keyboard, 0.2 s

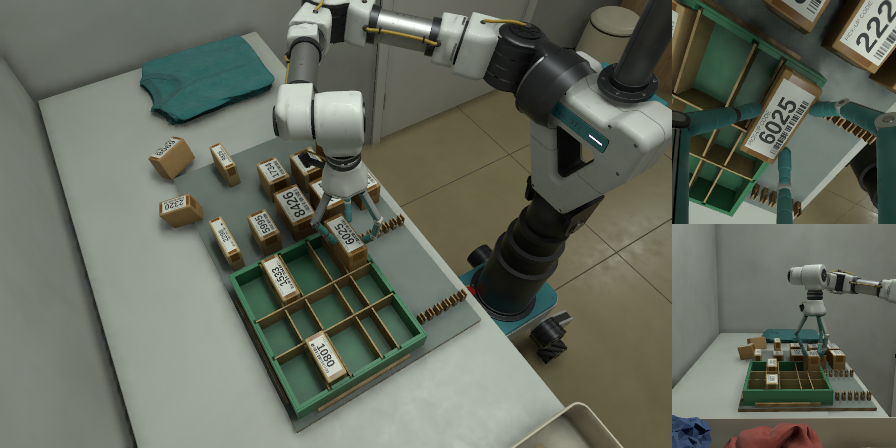R 16 766 517, 5 100 -5, 86 -2 50, 57, tips 0 -33 199, 30 19 199, -30 19 199. Base. Camera 875, -1 82 57, 100 1 0

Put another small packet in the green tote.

> d1 f16 s3 i1 j1 x15
